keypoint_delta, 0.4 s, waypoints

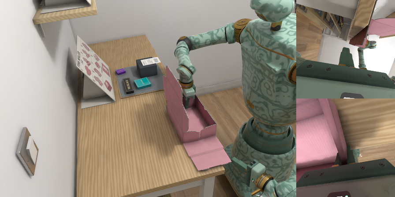R 125 798 980, 0 100 -2, -23 1 97, 9. L 286 845 647, -55 9 83, -6 -100 7, 0. Base. Camera 819, -5 60 80, 100 9 0

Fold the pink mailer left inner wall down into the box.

R499504501501501508505501490 L450466499508498504507498504 B500500500
